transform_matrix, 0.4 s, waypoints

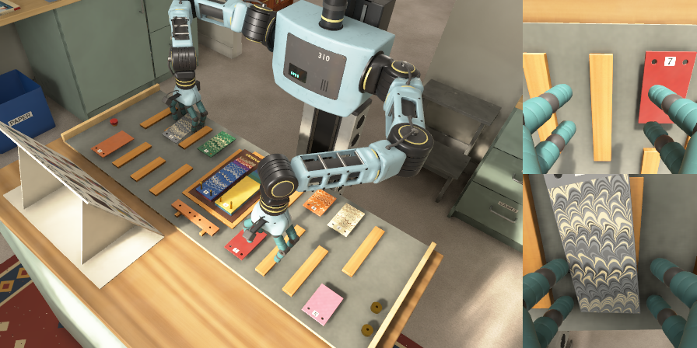R 337 -299 25, 0 0 -100, 0 -100 0, 68, tips 19 -42 131, 19 42 131, -19 42 131, -19 -42 131. L 577 217 83, 0 0 -100, 1 -100 0, 63, tips 19 40 131, 19 -39 131, -19 -39 131, -19 39 131. Base. Camera 1044 506 862, -57 -40 -71, -63 78 6
right matrix: 1.000 -0.002 0.003 0.337 -0.002 -1.000 -0.003 -0.299 0.003 0.003 -1.000 0.025; gripper: 0.068; thumb: 0.019 -0.042 0.131; index: 0.019 0.042 0.131; middle: -0.019 0.042 0.131; ring: -0.019 -0.042 0.131
left matrix: 1.000 0.006 -0.004 0.577 0.006 -1.000 -0.003 0.217 -0.004 0.003 -1.000 0.083; gripper: 0.063; thumb: 0.019 0.040 0.131; index: 0.019 -0.039 0.131; middle: -0.019 -0.039 0.131; ring: -0.019 0.039 0.131
base: 0.000 0.000 0.000

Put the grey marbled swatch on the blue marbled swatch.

right matrix: 1.000 -0.003 0.003 0.351 -0.003 -1.000 -0.004 -0.315 0.003 0.004 -1.000 0.026
left matrix: 1.000 0.006 -0.004 0.578 0.006 -1.000 -0.003 0.217 -0.004 0.003 -1.000 0.083; index: 0.019 -0.040 0.131; middle: -0.019 -0.040 0.131; ring: -0.019 0.040 0.131
